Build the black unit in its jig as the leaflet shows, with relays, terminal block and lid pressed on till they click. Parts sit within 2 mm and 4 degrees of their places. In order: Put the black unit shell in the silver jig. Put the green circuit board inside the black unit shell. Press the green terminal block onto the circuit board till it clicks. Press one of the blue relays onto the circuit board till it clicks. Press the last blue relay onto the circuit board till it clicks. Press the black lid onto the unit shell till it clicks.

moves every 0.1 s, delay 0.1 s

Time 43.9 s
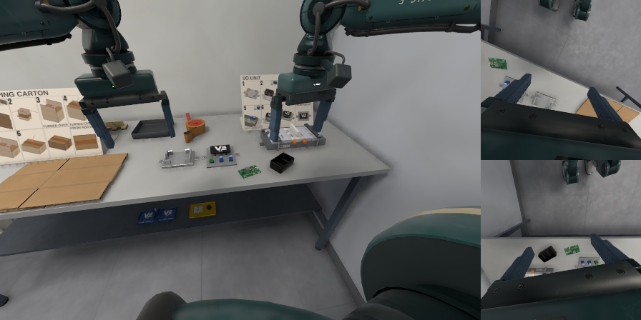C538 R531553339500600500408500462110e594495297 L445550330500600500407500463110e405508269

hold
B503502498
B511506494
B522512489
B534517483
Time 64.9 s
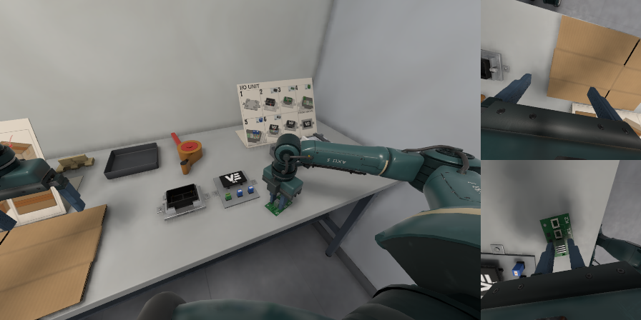C538 R529617339500600500564500423026e599559314 L394583304500600500407500463110e371528233

hold
hold
R500499500
R500493500
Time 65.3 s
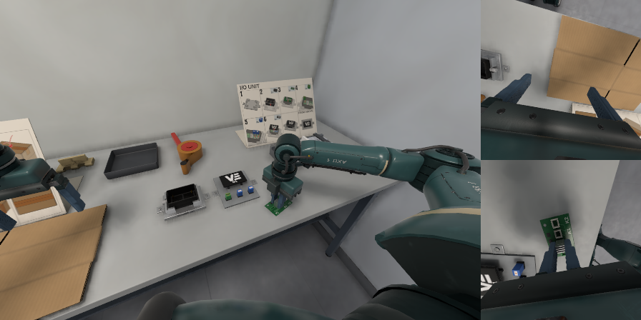C538 R529617339500600500564500423016e599559314 L394583304500600500407500463110e371528233

R500485500
R499472500500501500500
R497460500500503500500
R489453500500504500500
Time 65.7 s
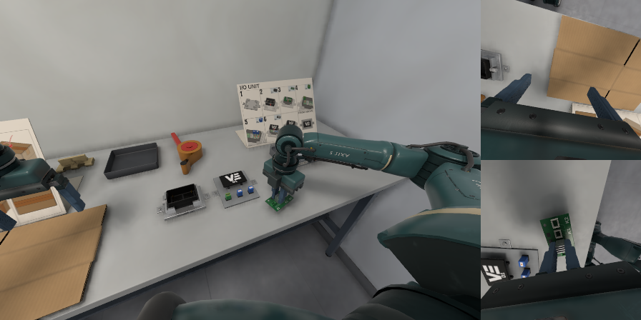C538 R528609339500600500563500423015e599558315 L394583304500600500407500462110e371528233

R478456501500505500500e479489518
R464470502499505500500e468492524
R453484502499504500500
R447494502500504500500
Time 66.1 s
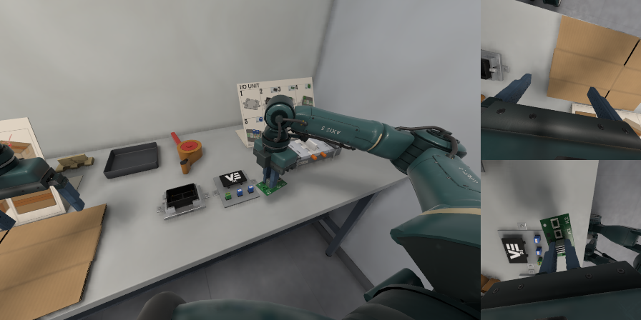C538 R518593340500600499558500418015e592553321 L394583304500600500407500462110e371528233

R446499501501505500500
R446500501501505500500
R446500502500505500500e451491514
R446500502500505501500e452488510
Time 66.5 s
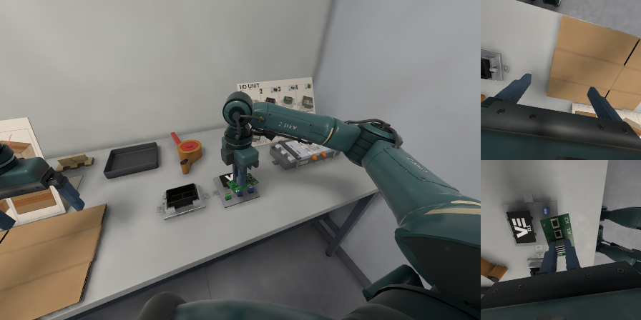C538 R495592340500600499552499415015e570553330 L394582304500600500407500463110e371528233

R447500502501505501500e452492506
R447501502501504501500e448495503
R446501502500504500500e447497499
R446500502500505500500
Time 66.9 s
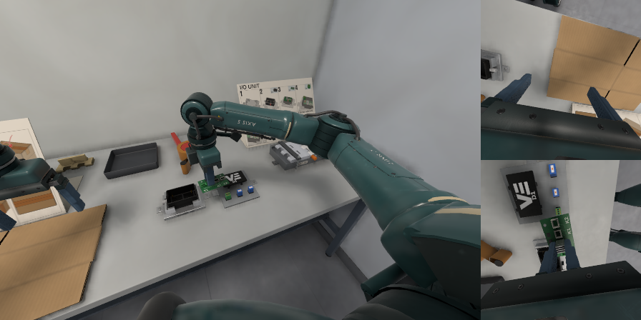C538 R473593341500600500547499411015e549549333 L394583304500600500407500462110e371527233

R448502502500505501500
R454512502501504501500
R462522502501504501500
R477524501
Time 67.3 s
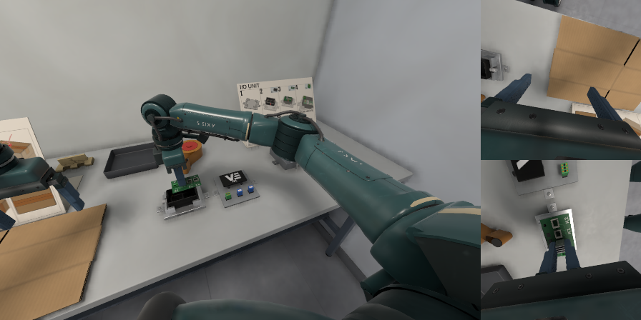C538 R451597342500600499540499408015e524549329 L394582304500600500407500462110e371528233

R491519501500502501500
R499511501
R501505501
hold
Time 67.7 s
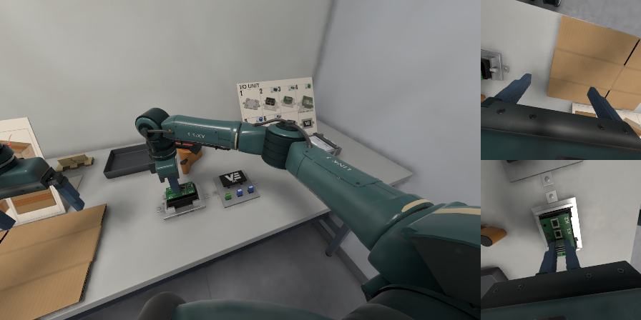C538 R448602342500600499538500408015e522552328 L394582304500600500407500463110e371528233

hold
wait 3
R500504500
R500508500
R499511500
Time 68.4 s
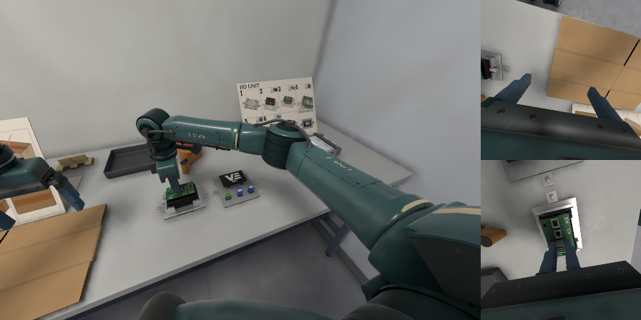C538 R449603342500600499538500408015e522552328 L394582304500600500407500463110e371528233

R499511500
R500512500
R500514500
R500513500
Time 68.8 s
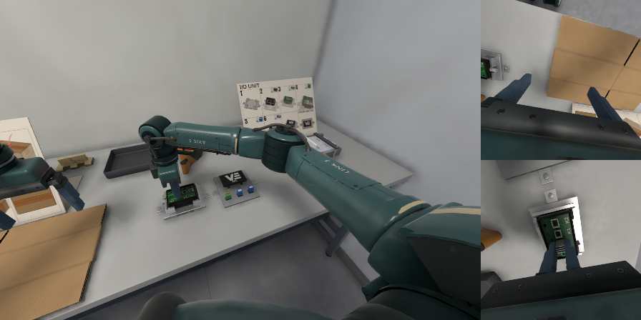C538 R448607342500600499538500408015e522555327 L394582304500600500407500462110e371528233

R500511500
R500508500
R500506500
hold
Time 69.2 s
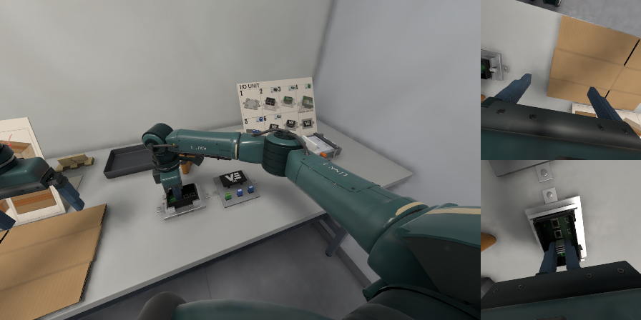C538 R448612342500600499538500408015e522557327 L394582304500600500407500462110e371528233

hold
R500503500500500500510
R500502500
hold
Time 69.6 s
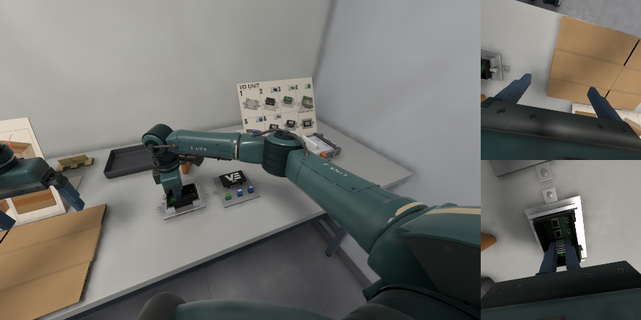C538 R448612342499600500538500408019e522557327 L394582304500600500407500463110e371528233

R500498500
R500497500
R500496500
R500490500
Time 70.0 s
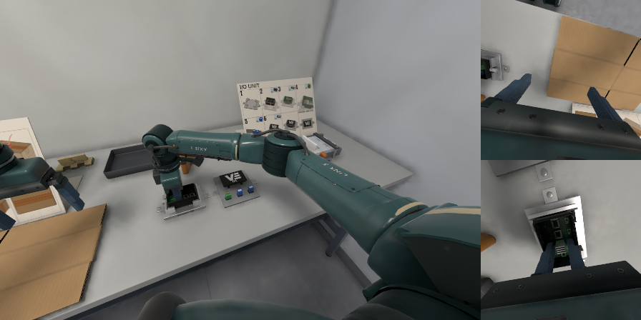C538 R448612342499600500538500408025e522557327 L394582304500600500407500462110e371528233

R501483500500498500500
R503479500499489500500
R505480500499479500500
R510485501500470500500
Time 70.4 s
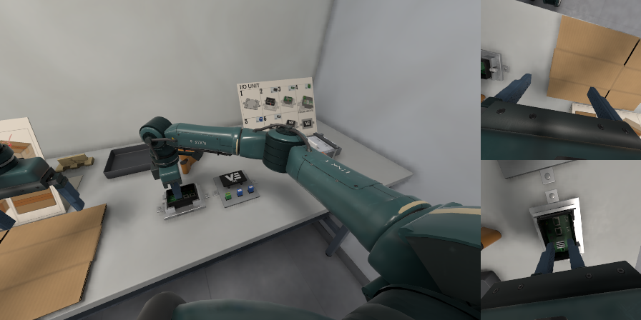C538 R449605342499600499548500412025e523553328 L394582304500600500407500463110e371528233

R514492501500465500503
R517497502500464500500
R517498502500464500500
R517498501499464500500
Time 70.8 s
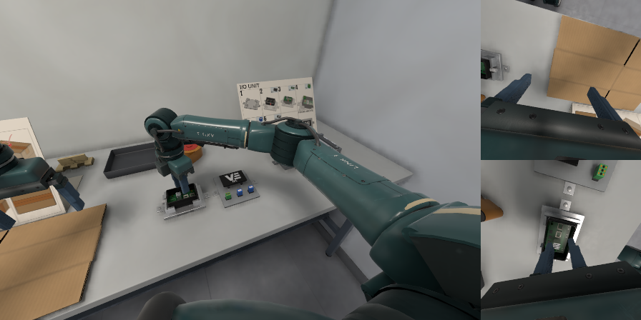C538 R454602342500600500580500440028e528552330 L394582304500600500407500463110e371528233

R517499501499463500500
R517500501500463500500
R518500502500464500500
R518500502500464500500
